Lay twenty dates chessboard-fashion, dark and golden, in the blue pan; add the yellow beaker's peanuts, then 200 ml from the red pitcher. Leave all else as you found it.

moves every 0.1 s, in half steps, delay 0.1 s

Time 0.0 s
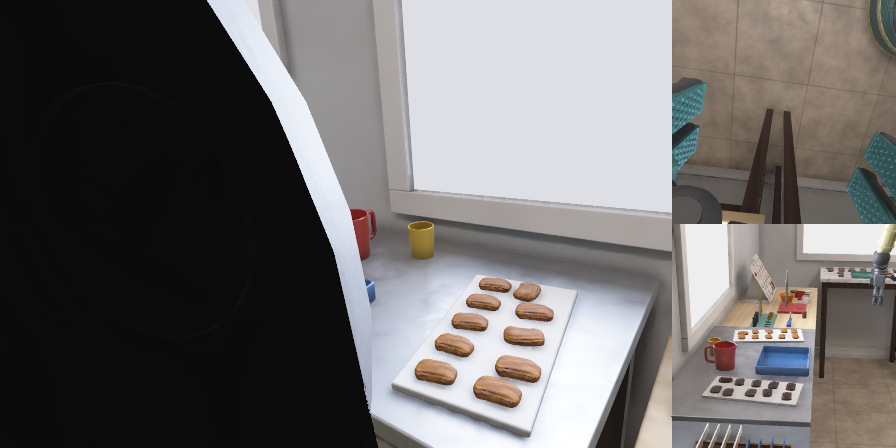C518 R488562254499600500438500579112e431399273

hold
B504500502
B515500508
R503500503 B530500515
B542501521
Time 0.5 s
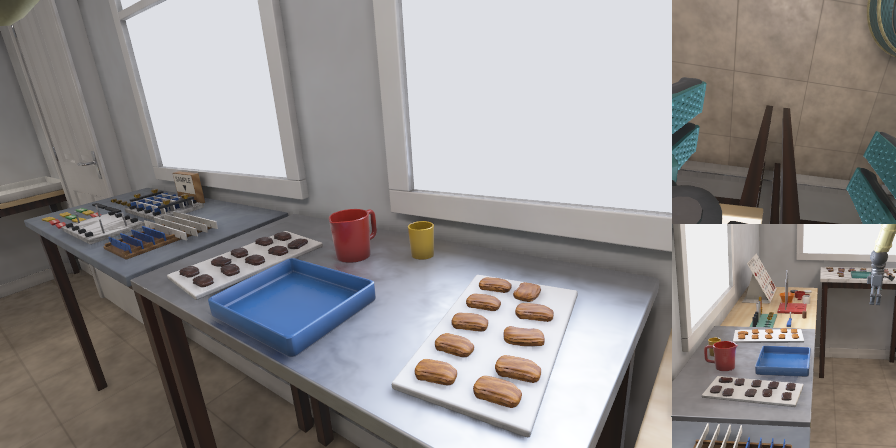C518 R491561259500600500437499578112e433399275

R505502509 B551501525
R500500506 B556501526
B556501527
B552501526
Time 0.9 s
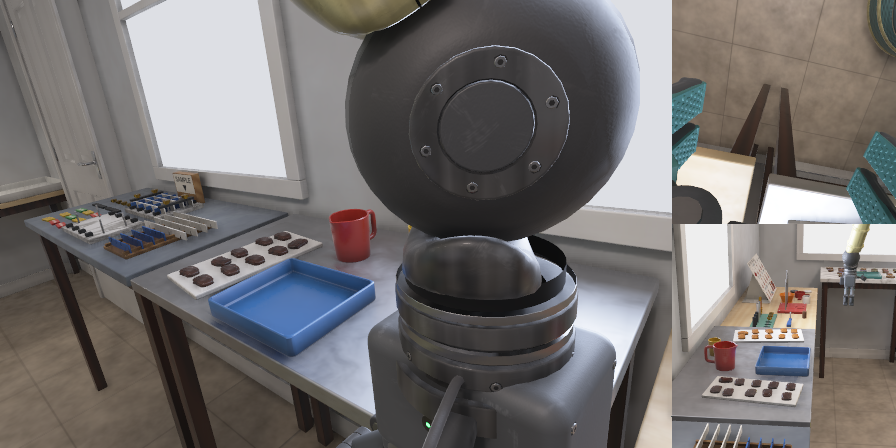C518 R512562289499600500431500573112e451399299

B543501522
B531501516
R494494495 B517500508
R492494493
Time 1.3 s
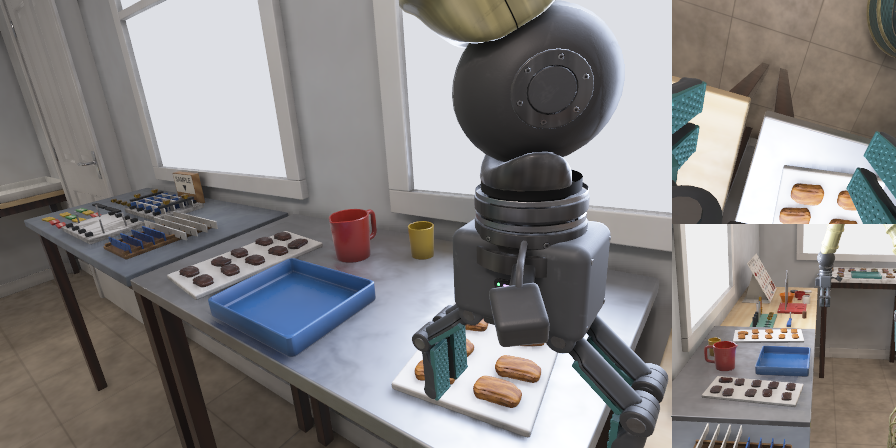C518 R526562312499600499427500568112e466399321

hold
hold
hold
hold
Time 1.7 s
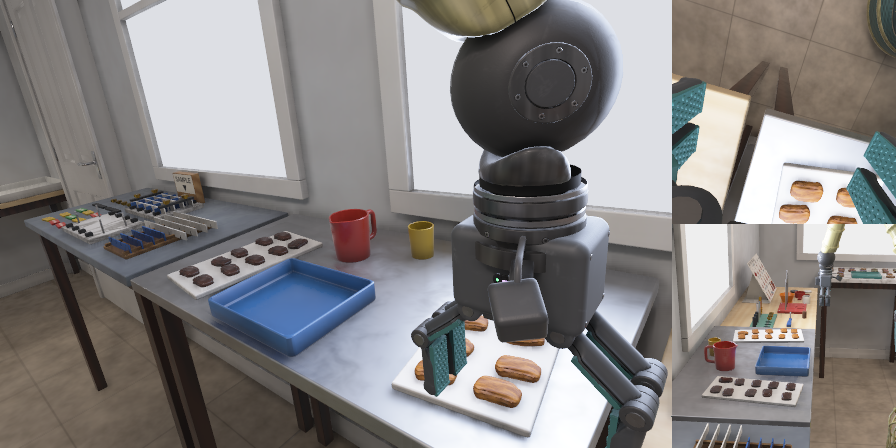C518 R526561312499600500427500569112e467399322

hold
R497498502500496500460
R496498525500470500460
R496500552500444500460
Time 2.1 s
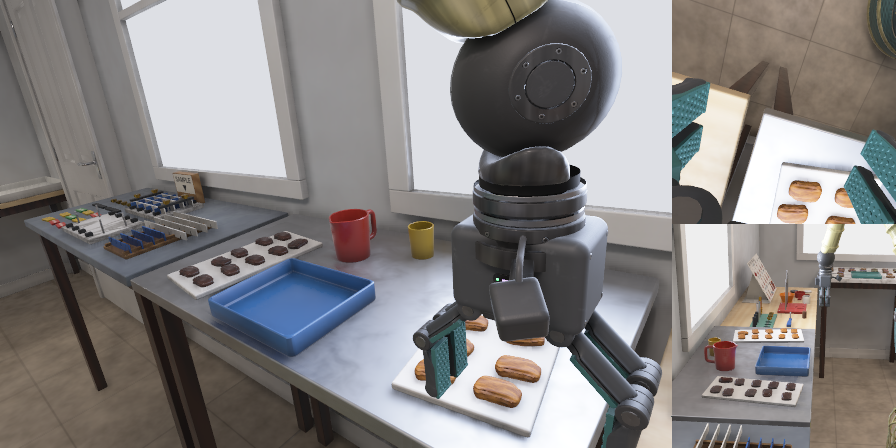C518 R526561313499600500424499565100e467399322

R496500575499432498460
R492498590499430498500
R491500596500430500500
R491506596503432500500
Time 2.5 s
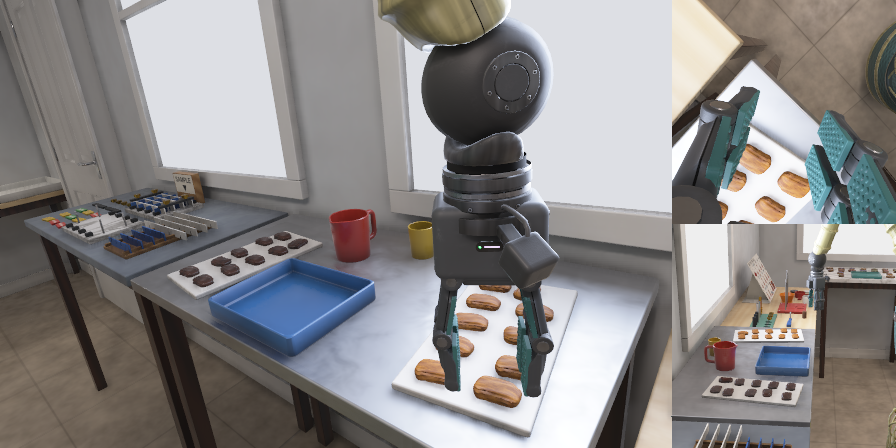C518 R525562330500600498402500520049e466399323

R493516595503432500500
R493528592502430499500e522522523
R494542586502430499500e535532527
R492552578502432499500
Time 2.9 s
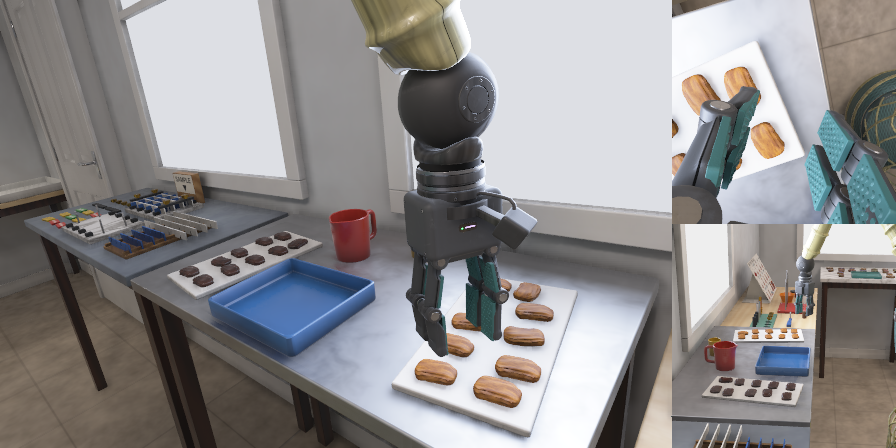C518 R523566350500600499406500467049e469402328

R493556562502432499500
R496552545503432500500
R498540531503442500500
R497528520502458499500
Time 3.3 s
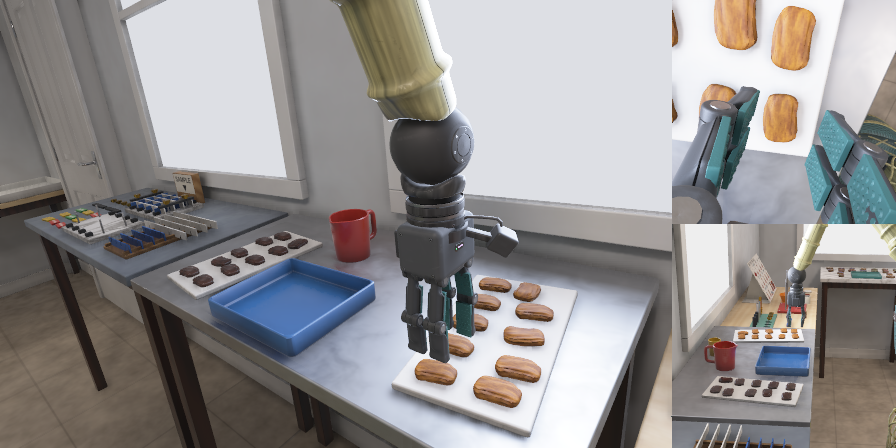C518 R522578362500600500434500425049e478411332

R497514510500476500500
hold
hold
hold
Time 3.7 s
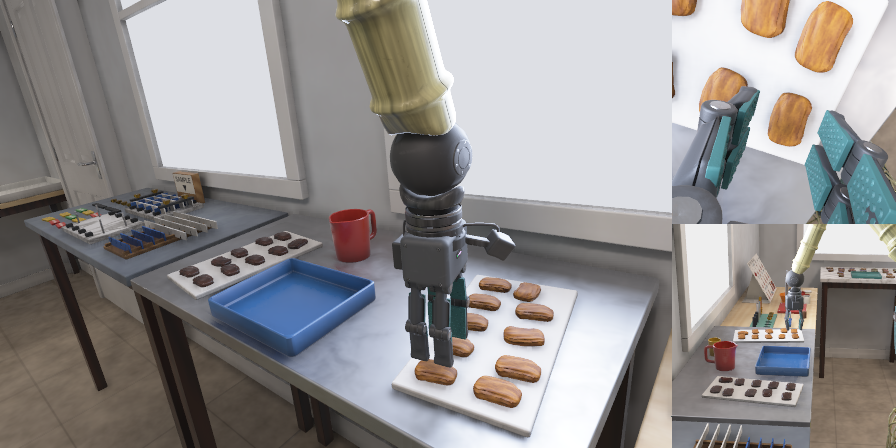C518 R522581364500600500447500415049e482414331

R489524498502498499500
R479544495502496499500
R486544495
R497530500
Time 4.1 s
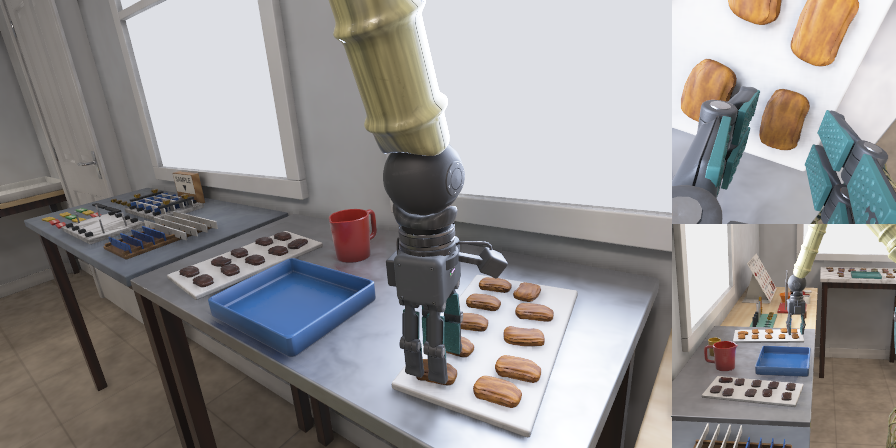C518 R520587364500600500448500415049e484417333

R497518500
R498508501
hold
hold
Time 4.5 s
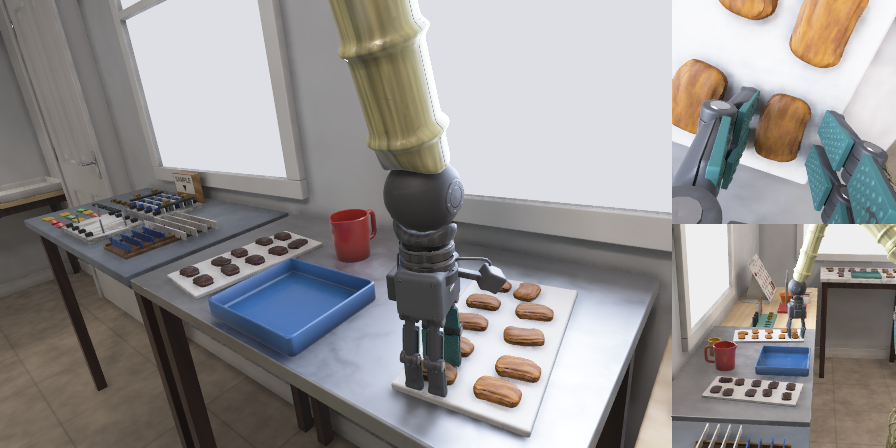C518 R520591363500600501448501415049e486420335

R500500500500500500484
hold
hold
hold
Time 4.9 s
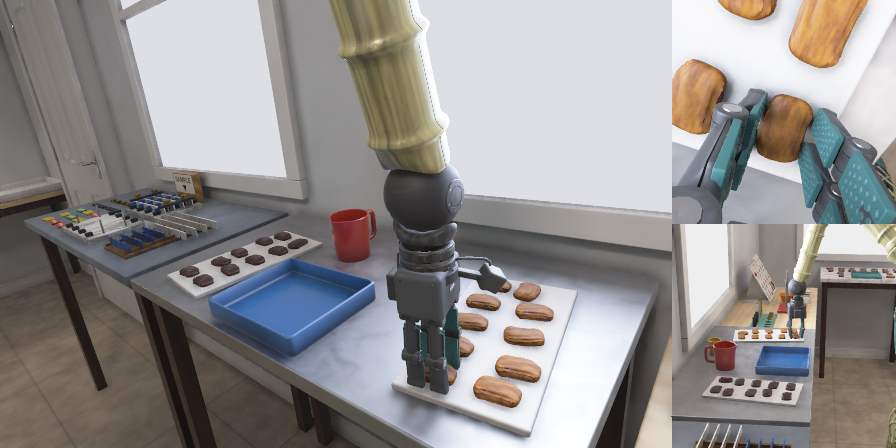C518 R520590363500600500448500415036e486420335

hold
hold
R498480504
R494458512500502500500
R480448534502506499500
